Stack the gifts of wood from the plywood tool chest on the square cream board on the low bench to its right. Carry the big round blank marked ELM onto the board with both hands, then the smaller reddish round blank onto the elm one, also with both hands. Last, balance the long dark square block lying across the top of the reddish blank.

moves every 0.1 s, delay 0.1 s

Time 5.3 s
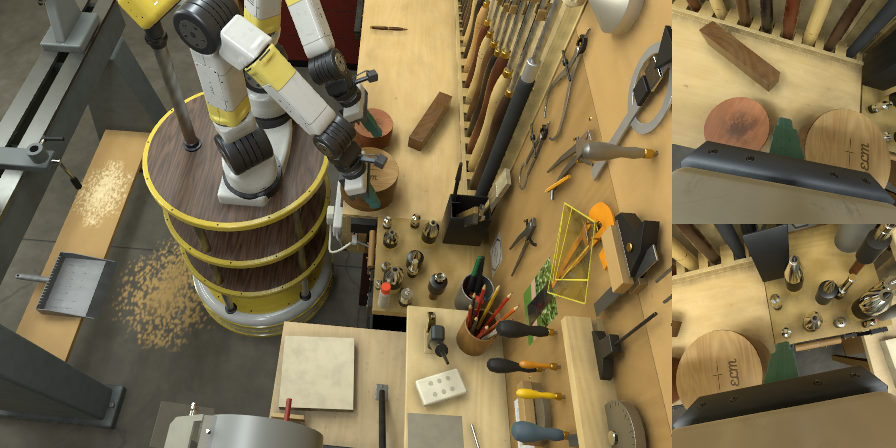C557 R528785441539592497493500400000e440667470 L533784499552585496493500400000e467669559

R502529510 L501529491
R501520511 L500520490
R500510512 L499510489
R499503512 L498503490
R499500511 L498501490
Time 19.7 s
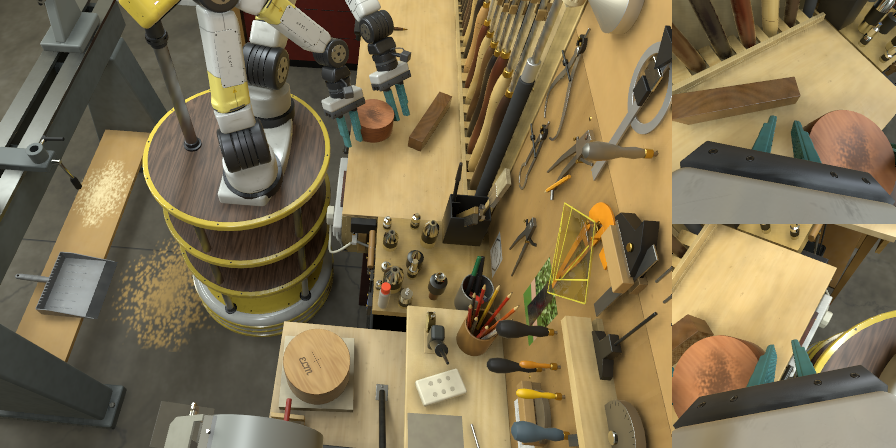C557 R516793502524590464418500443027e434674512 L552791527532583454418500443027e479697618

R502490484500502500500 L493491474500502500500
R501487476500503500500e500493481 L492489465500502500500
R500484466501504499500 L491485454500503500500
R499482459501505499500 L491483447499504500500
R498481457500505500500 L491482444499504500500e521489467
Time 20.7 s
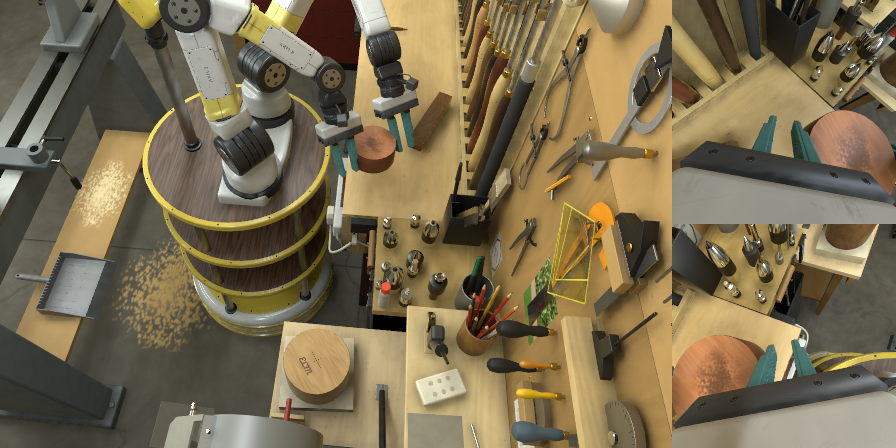C557 R510778461520590462411500454027e422670493 L550776480525583451411500454027e499687587

R495483454499504499500 L485484444499503500500e518498463
R492485454499503499500 L481486445499503500500
R488488454 L476489446
R484491454500502500500 L472491447
R481493454 L469493447e503496456
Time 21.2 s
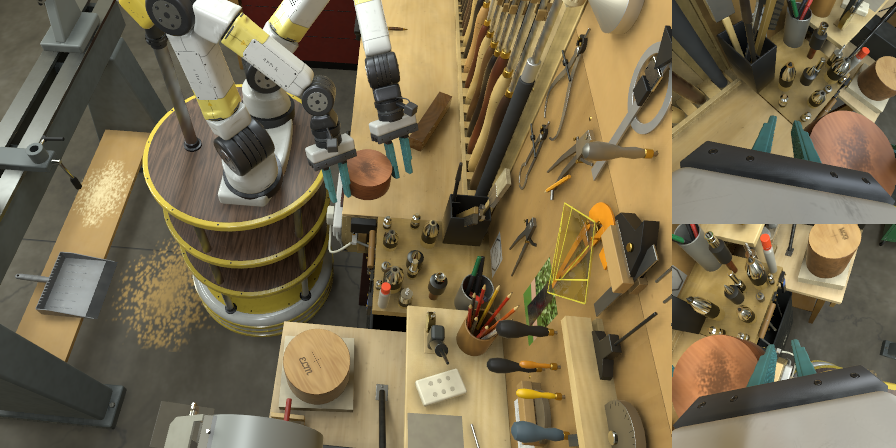C557 R503772434518590461409500458028e418671492 L543771452523584450409500458027e506686567

R480493453 L467494447499501499500e503498456
R480494453 L467495447e502500455
R479495453 L466494447
R479495453 L466494448
R479495453 L466495448
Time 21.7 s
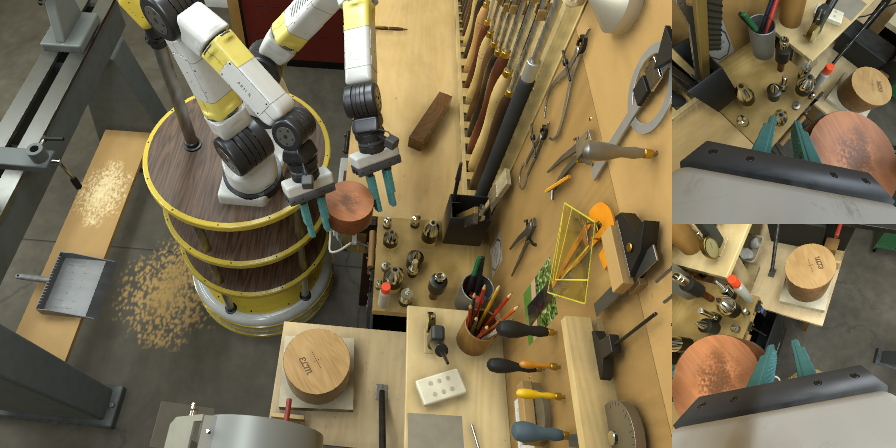C557 R490770408518590461409500458028e418670487 L530769425524583450409501458027e508687543

R479495454 L466495448
R480496454 L467496448e498512452
R482500454 L469499448e498516452
R486504454 L472503448e496518451
R490510454 L476509449
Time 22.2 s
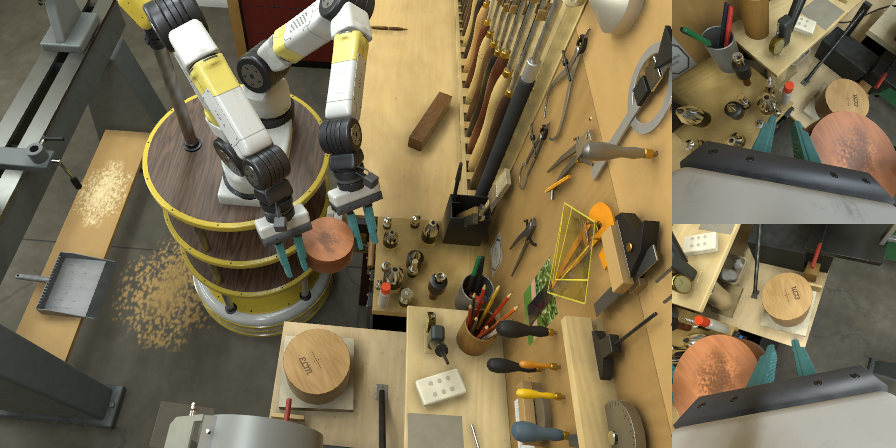C557 R478771381518590461409500458028e423668473 L519770398524583450409501458028e508695518

R493515454 L479514449
R496518454499501500500 L482517448499501500500
R498520454 L484519448
R498521454500501500500 L485520449
R499521455 L485520450499501500500e485541452
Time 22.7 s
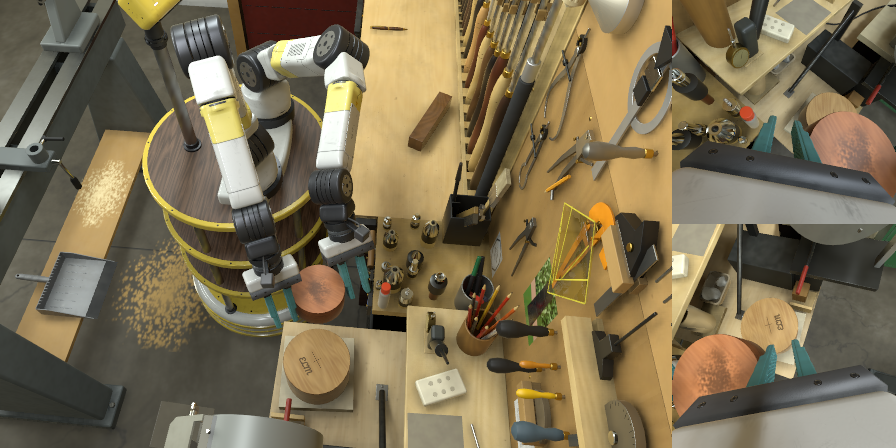C557 R474780357518590460409500458028e437669456 L515779373523583450409501458028e505707497

R500521457 L485520452
R501521460500501500500 L487520455
R503518468 L489517463499501500500
R506515477 L491514472
R507510488 L493509482
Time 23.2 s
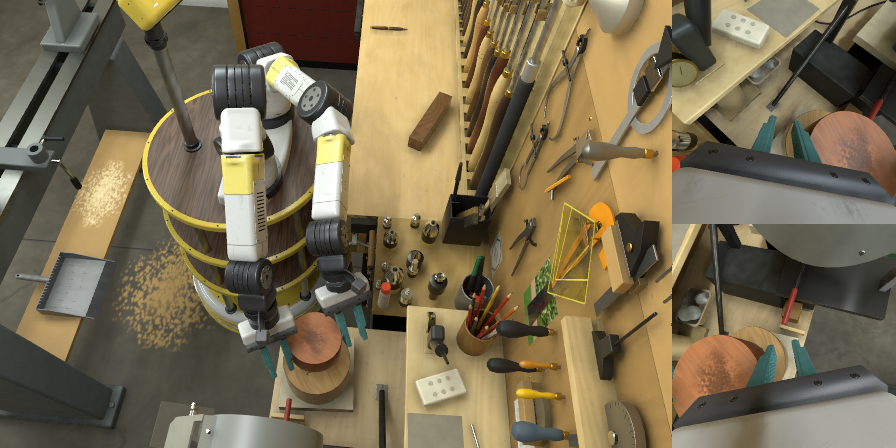C557 R473792333518590460408500460028e457679432 L514791349523583450409501459028e493732472

R507506495500500500500 L492506490
L492502496
R506500503
hold
hold
R505504504 L490503500
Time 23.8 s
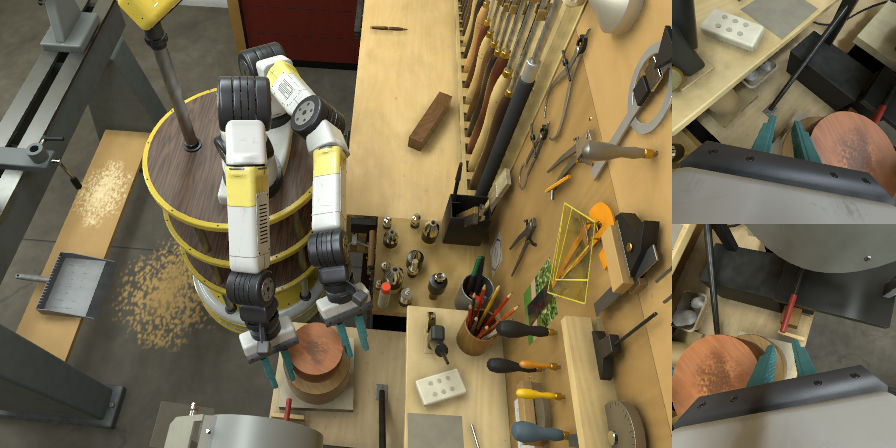C557 R473793330518590460408500460028e458680430 L514792347523583449409501459028e491735470

R505508505 L490507501
R506511506 L491511501
R506512506 L491512501
R506511505 L491512501
R506509505 L491509500
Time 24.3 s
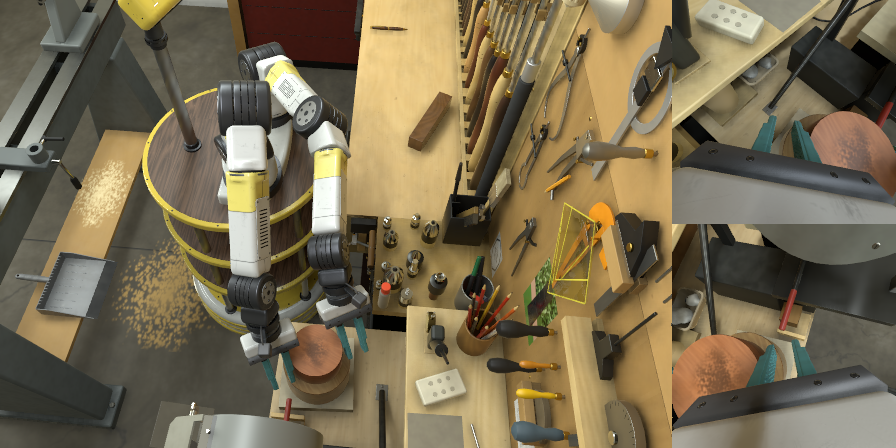C557 R473798331517590460408500460028e458682427 L514798347523583449409501459028e493736470

R506507505 L491506499
R505505504 L490504499
L490502500
hold
hold
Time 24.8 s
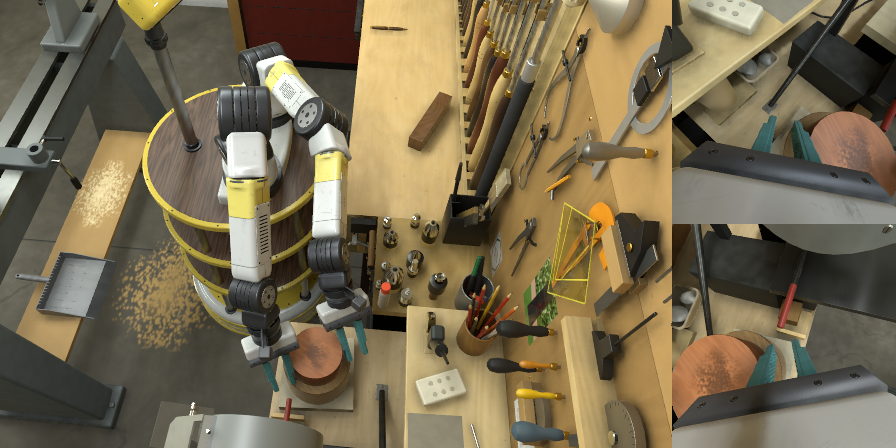C557 R473801331517590460408500460028e458682426 L514800347523583449409501459028e493737470

R506501505 L491502500
R506502505 L491503500
R506503505
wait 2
R503503503 L494503501
R500503502 L497503502
R498503501 L499503503
R496501501 L501502504
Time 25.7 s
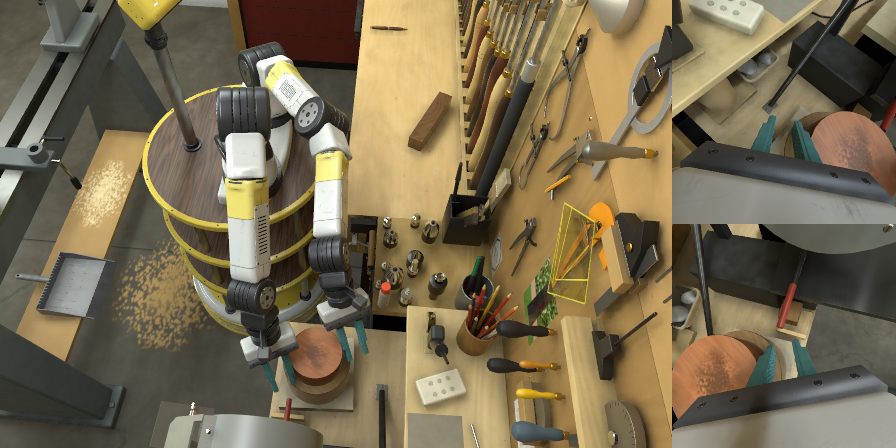C557 R473802331518590460409501459030e458683425 L514800348523583449409500460030e493737471

R494498502 L502499506
R494494504 L501494507
R492487509 L498487512
R489480515 L496480519e512480515
R486473521 L494473528500498500500
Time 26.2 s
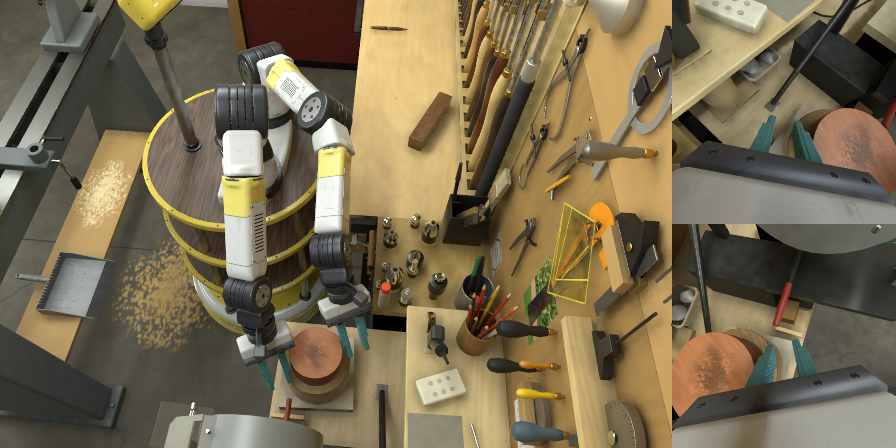C557 R469798333518590460409500460030e455679430 L514797351523583449408500460030e497730476

R484471524500501500508 L492469535500496500511
R481473520499502500500 L494468543500492500500
R480477513498503499519 L498471551500486500526
R480482505498504499500 L504475558500480500500e495455536
R479487499498505499513 L508477562499476500521e491459535
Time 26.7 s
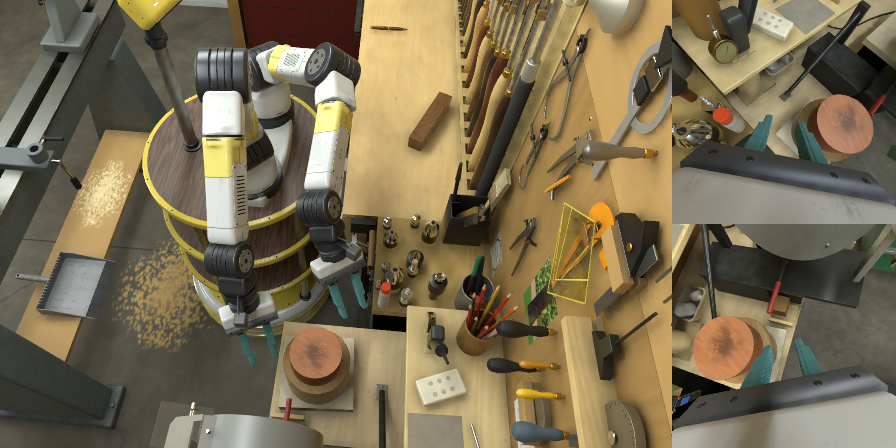C557 R460784342517589457407500463049e446672444 L512781374532582452417500445056e498704495

R479490496497506499500 L511479564499474499500
R480490495497506499507 L511479565500473499510
R482491496497504499500 L514482565500473500500
R485493498497503500500 L518487565500474499500e489478527
R491495499498503500500 L522493564501474499500
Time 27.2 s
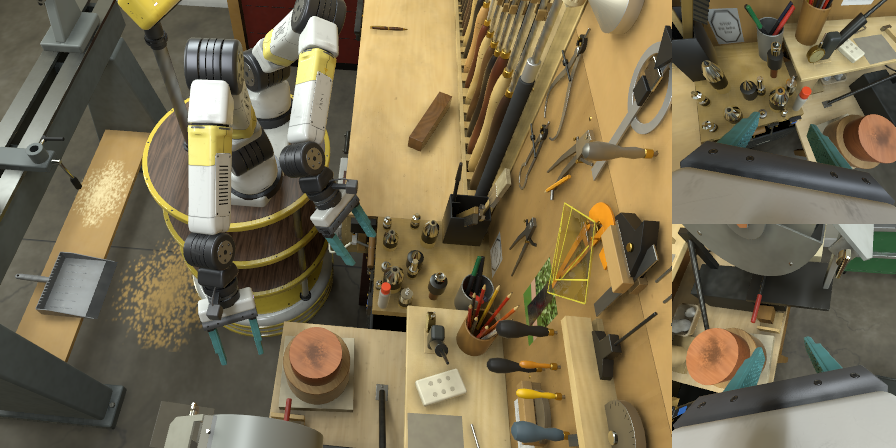C557 R450779339514586452404500472069e443671446 L520771409552581471452499412082e490685513

R496497500 L526498563501475500500
R497498500 L528501563501475500500
L529502563501475499503
R499499501 L530503563501475499500
L529504563500475500500e504497516
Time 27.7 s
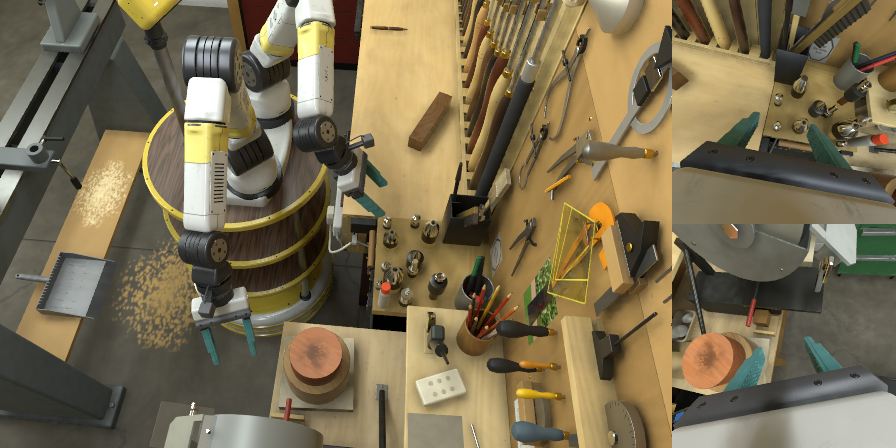C557 R448778339513586450403500474069e443671446 L535771444560580499498500400082e487679525

L528505562500475500500e507498516
L528505562501476500503
L526508562500476501500
L526510561499477502500
L525511561499477502500
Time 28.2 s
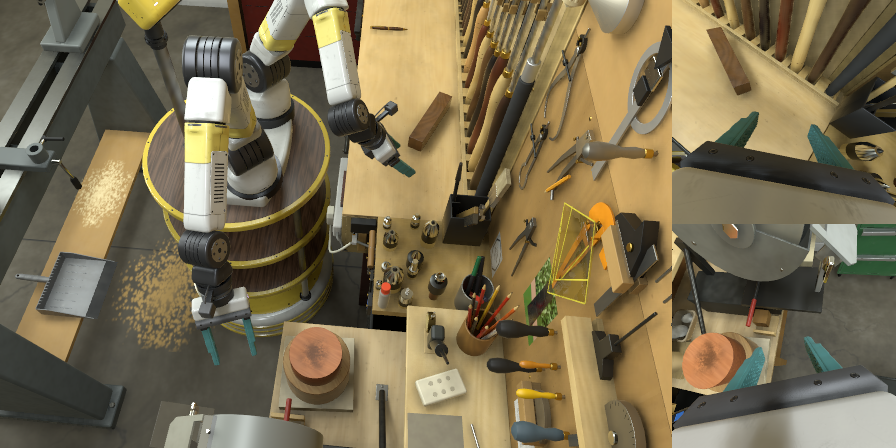C557 R448778339513586450403500474069e443671446 L551775478554581525543500410085e490677535

L524512560499477503500
L524512560498477503500
L524512559498478502500e516506515
L521511553498480501500e516507514
L518509544499483501500
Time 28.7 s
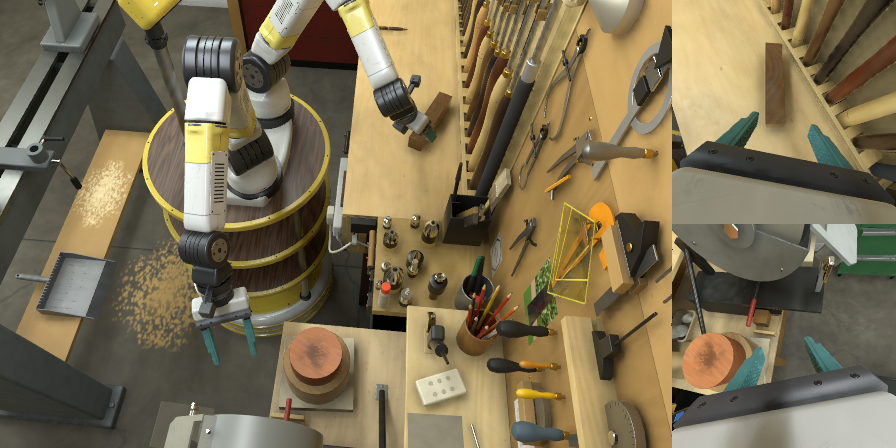C557 R448778339513586450404500474069e443671446 L565782510535584542577500436085e496679543

L512506530499488501500
L506503519499493500500
L502500509
L500499503500499500500
hold
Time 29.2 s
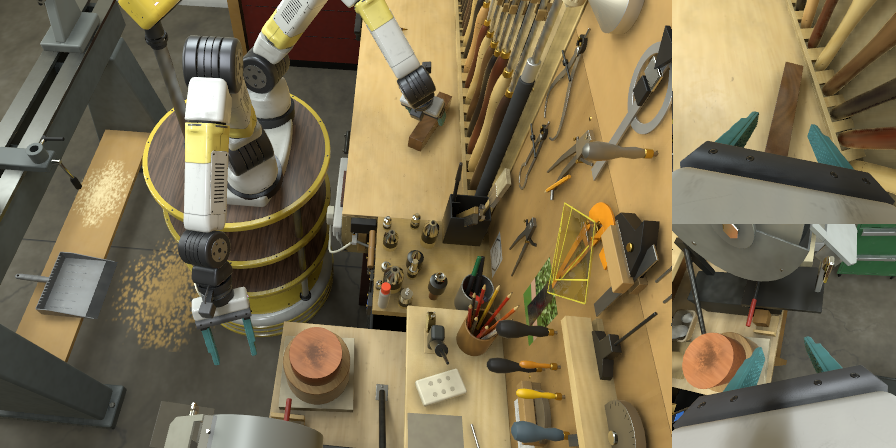C557 R448778339513586450403500474069e443671446 L570784522527585545586500450085e499681545

hold
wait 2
R499499502 L499500502
R499499503 L499500503
hold
hold
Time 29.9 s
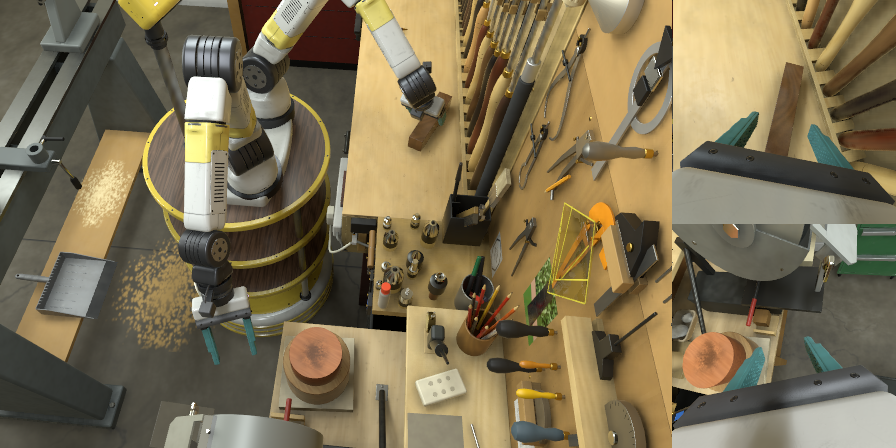C557 R448778340513586450403500474069e443671447 L570784523526585546587500450085e499681546

hold
L500505503500500500497
L502512506
L504522510
L505529513
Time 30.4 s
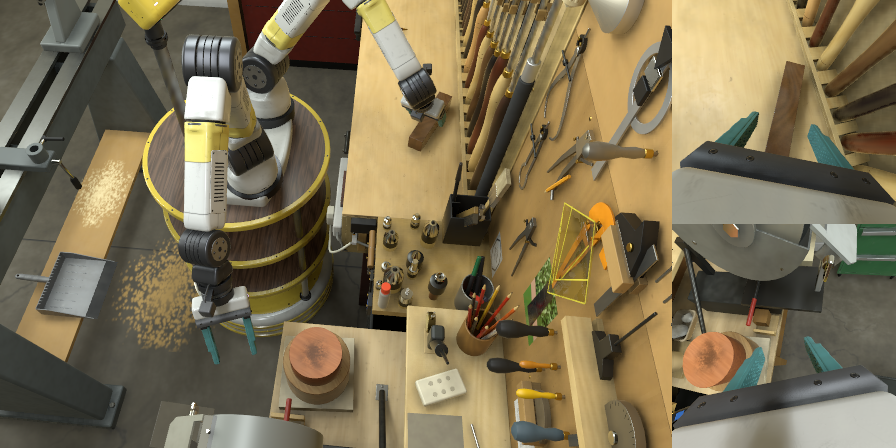C557 R448778340513586450403500474069e443671447 L571790525526585546587500450085e502682545

L505529513
L504524511500500499484
L502516506
L501509503
L500503502
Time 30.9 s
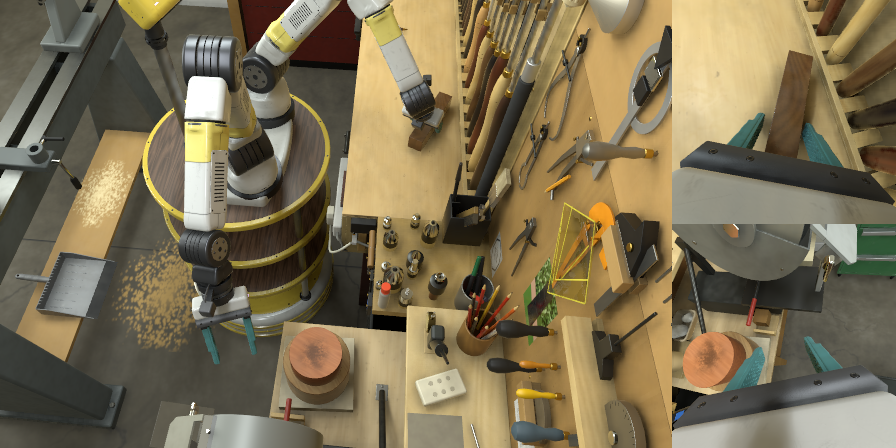C557 R448778340513586450403500474069e443671447 L573802529526585546587500450066e507686544

hold
hold
L499499501499500500464
hold
hold
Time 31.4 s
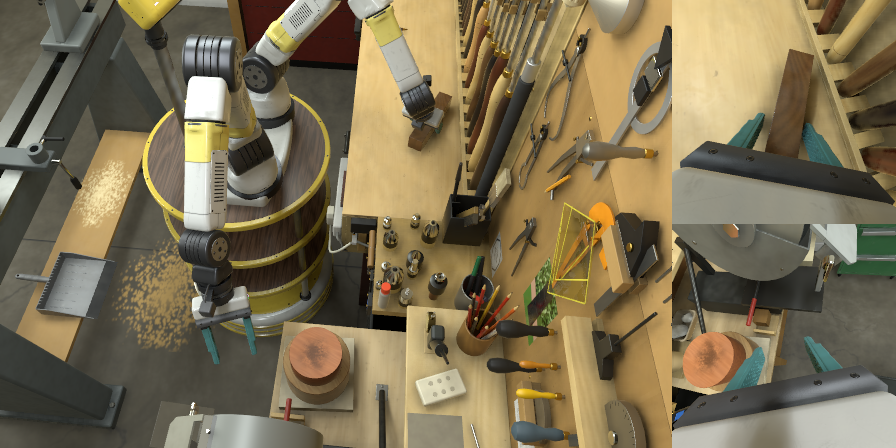C557 R448778340513586450403500474069e443671447 L573802529526585546587500450066e507686544

hold
hold
hold
L500498501
L500495501
L499490501
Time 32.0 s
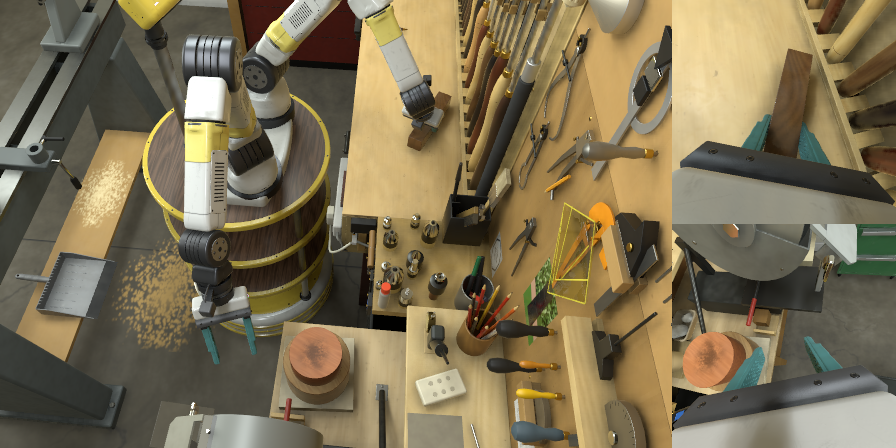C557 R448778340513586450403500474069e443671447 L573802529526585545587500450044e507686544

L498482501
L498476501
L499479501
L500487501501500500500
L500493501
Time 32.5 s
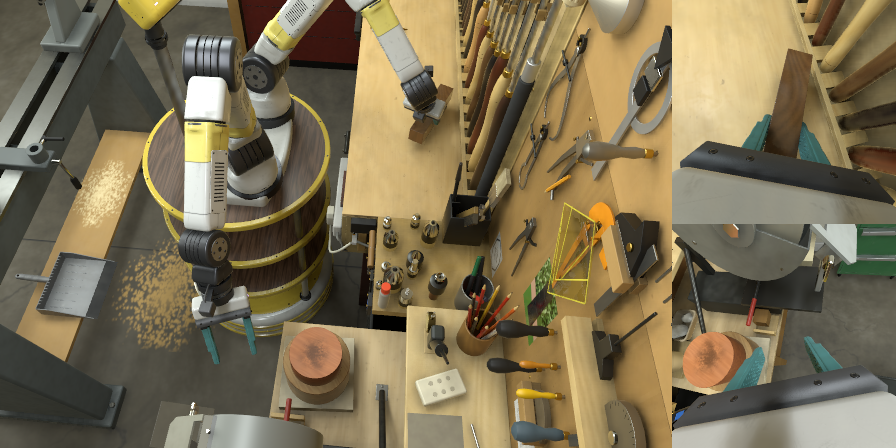C557 R448778340513586450403500474069e443671447 L573793529526585545587500450044e502683546

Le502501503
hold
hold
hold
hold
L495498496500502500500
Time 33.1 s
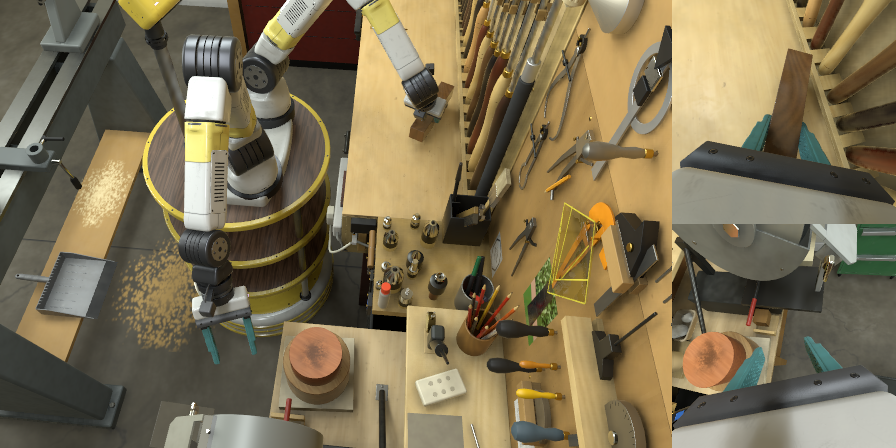C557 R448778340513586450403500474069e443671447 L573792529526585546587500450044e503683547

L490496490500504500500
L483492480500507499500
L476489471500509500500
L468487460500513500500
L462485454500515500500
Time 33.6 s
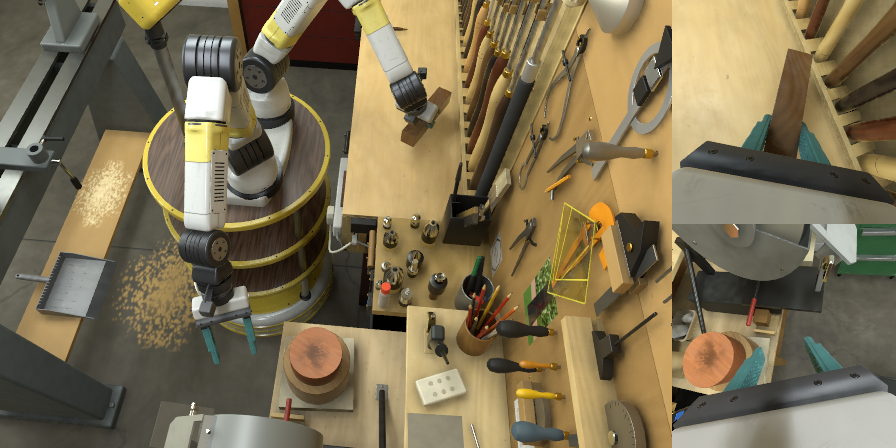C557 R448778340513586450403500474069e443671447 L565788518532585542580500440044e495679544

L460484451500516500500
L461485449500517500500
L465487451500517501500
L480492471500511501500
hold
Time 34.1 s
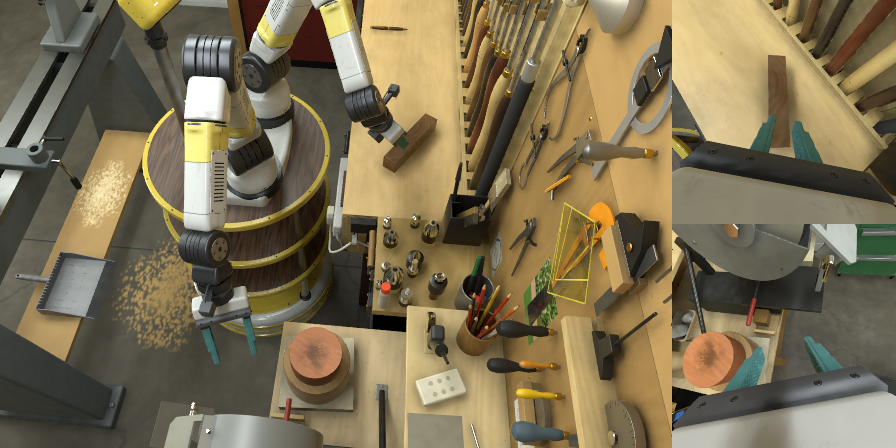C557 R448778339513586450403500474069e443671447 L545781491543585530557500418030e487675539

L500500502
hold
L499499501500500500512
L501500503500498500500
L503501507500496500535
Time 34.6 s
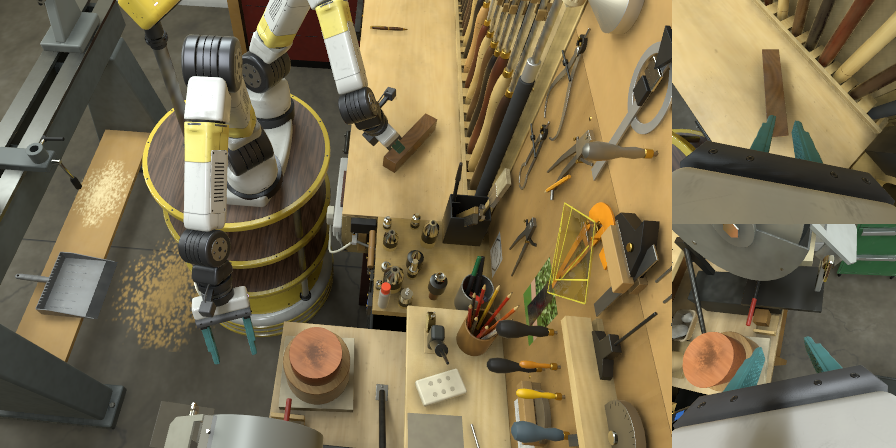C557 R448778340513586450403500474069e443671447 L545781491543585530556501417030e487675539

L507503512500492500500
L509505517500488500529
L510506519500486499500
L510505519500486499500
L506504515500489500500
